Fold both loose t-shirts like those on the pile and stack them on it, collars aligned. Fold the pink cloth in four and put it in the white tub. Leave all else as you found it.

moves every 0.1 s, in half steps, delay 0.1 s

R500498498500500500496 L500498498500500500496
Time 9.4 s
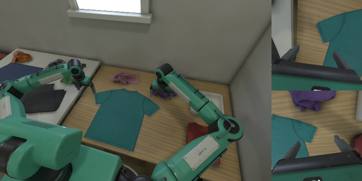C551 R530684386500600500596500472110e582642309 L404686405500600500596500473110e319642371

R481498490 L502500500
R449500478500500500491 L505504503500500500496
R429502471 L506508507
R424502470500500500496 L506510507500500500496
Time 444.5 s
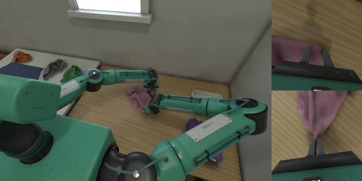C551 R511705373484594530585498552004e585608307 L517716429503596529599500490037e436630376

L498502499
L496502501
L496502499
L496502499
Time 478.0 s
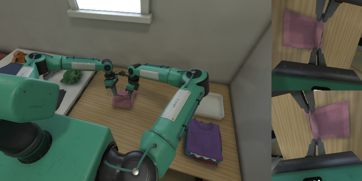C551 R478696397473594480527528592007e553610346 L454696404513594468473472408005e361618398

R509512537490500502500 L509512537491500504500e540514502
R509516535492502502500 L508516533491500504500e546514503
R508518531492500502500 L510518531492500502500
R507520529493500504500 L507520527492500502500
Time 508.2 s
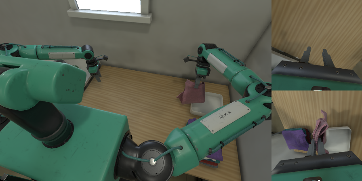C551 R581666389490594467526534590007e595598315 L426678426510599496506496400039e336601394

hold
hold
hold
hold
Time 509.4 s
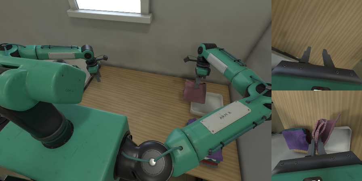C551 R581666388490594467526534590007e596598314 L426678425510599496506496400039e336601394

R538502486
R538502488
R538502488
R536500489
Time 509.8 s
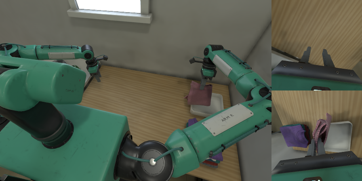C551 R589667386490594467526534590007e597600312 L426678425510599496506496400039e336601394

R536500487
R536502487e501500498
R536502487e500498502
R536500487
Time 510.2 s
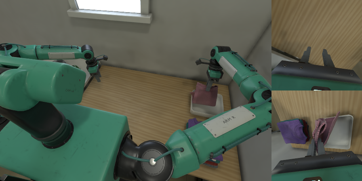C551 R598667383490594467526534590007e598600309 L426678425510599496506496400039e336601394

R538502486
R534502489
R521500493
hold
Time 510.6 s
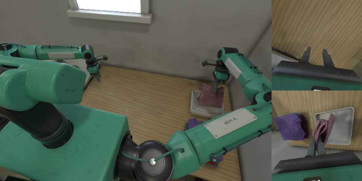C551 R605668381490594467526534590007e599601307 L426678425510599496506496400039e336600394

hold
hold
hold
hold
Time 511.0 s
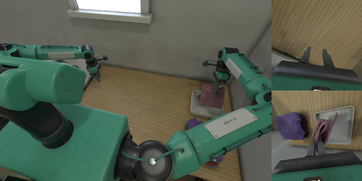C551 R606668381490594467526534590007e599601307 L426678425510599496506496400039e336600394

R496496499
R494496500
hold
R498498499
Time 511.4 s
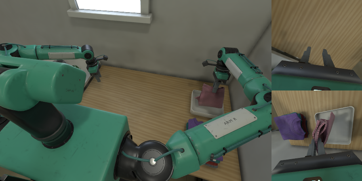C551 R605668381490594467526534590007e599601307 L426678425510599496506496400039e336600394

hold
hold
hold
hold
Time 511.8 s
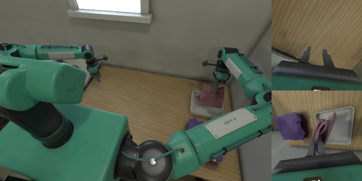C551 R605668381490594467526534590007e599601307 L426678425510599496506496400039e336600394

hold
hold
hold
hold
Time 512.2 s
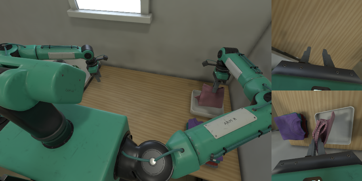C551 R605668381490594467526534590007e599601307 L426678425510599496506496400039e336600394

hold
hold
hold
hold
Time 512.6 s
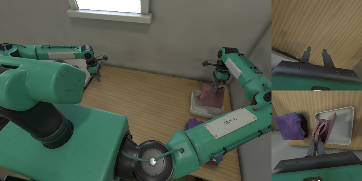C551 R605668381490594467526534590007e599601307 L426678425510599496506496400039e336600394

hold
hold
hold
hold
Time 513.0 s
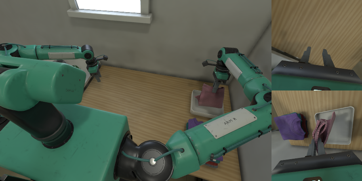C551 R605668381490594467526534590007e599601307 L426678425510599496506496400039e336600394

hold
hold
hold
hold
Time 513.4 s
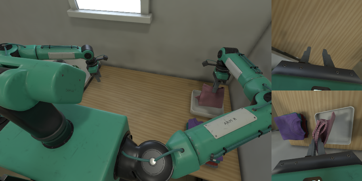C551 R605668381490594467526534590007e599601307 L426678425510599496506496400039e336600394

hold
hold
hold
hold
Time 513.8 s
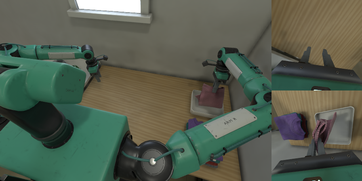C551 R605668381490594467526534590007e599601307 L426678425510599496506496400039e336600394

hold
hold
hold
hold
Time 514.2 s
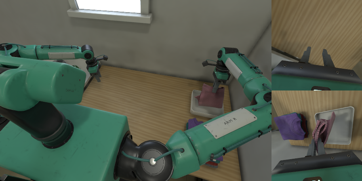C551 R605668381490594467526534590007e599601307 L426678425510599496506496400039e336600394

hold
R484490504502500500500
R472482511505500497500
R465478515505500497500
R461480516506500499500
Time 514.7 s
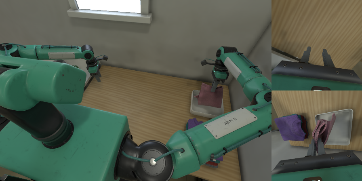C551 R603667382491595469526533591007e599600307 L426678425510599496506496400039e336600394

R459484517506502499500e493490514
R459488517506500499500e493492514
R456490515506500499500e493492514
R454494516508500498500
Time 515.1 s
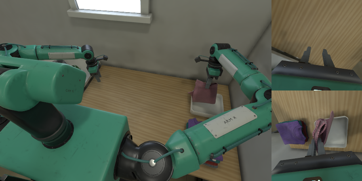C551 R594664386492596472527529592007e598598309 L426678425510599496506496400039e336601394

R449496519510500498500
R443500521510500498500
R434504525510500498500
R428506526510500498500e486496528
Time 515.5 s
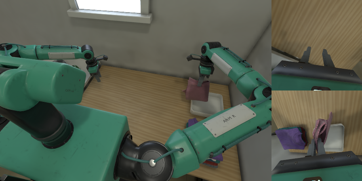C551 R584663391494597478527523593007e597598311 L426678425510599496506496400039e336601394

R422508528510500499500e484494533
R421510528512502499500
R419514529512502497500
R421514528510500498500
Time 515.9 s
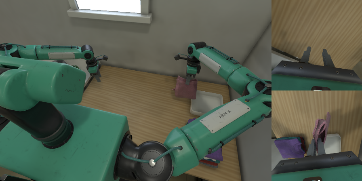C551 R568666397496599485528516595007e594597317 L426678425510599496506496400039e336601394

R424516527510500498500
R430518524512500497500e477500539
R437518520512500497500
R447516518512500497500
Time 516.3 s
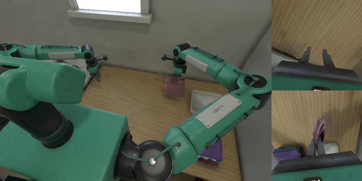C551 R551670404498600492528509596007e590598325 L426678425510599496506496400039e336601394

R460518512510500499500
R473518509510500498500
R484522502512500497500
R489524499512500497500
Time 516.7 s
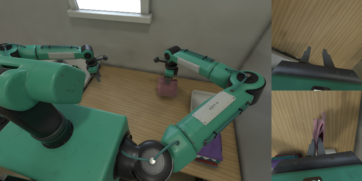C551 R542674407500600499528501596007e588599329 L426678425510599496506496400039e336601394

R492526494512500497500
R491530490512500497500e503508497
R491534488512500497500
R491534488512500497500
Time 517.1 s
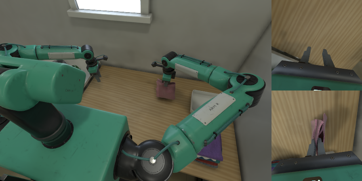C551 R540680407502600507528493596007e589601328 L426678425510599496506496400039e336601394

R492534485512500497500
R494532485512500497500
R494530483512500497500
R494526483512500497500
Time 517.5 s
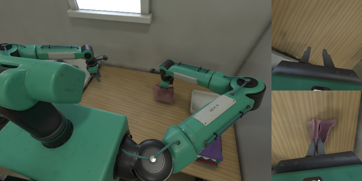C551 R539688404504599515528485595007e590604326 L426678425510599496506496400039e336600394

R494522483514500497500
R495520481516500496500
R495520479516500496500
R495516479514500497500e506506490
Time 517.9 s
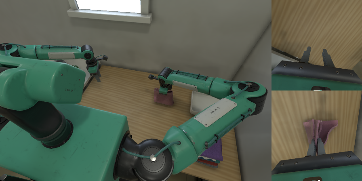C551 R537693401507597524528475593007e592607323 L426678425510599496506496400039e336600394

R494516477513500495500
R494516475513500495500
R494516475514500497500
R494516477514500497500
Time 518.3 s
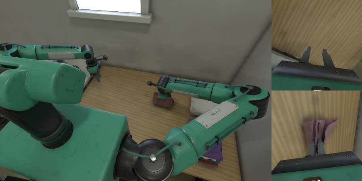C551 R536697396510594533527465590007e594609320 L426678425510599496506496400039e336601394

R495518479514500497500
R495520479512500497500
R495520479512500497500
R493518479512500497500
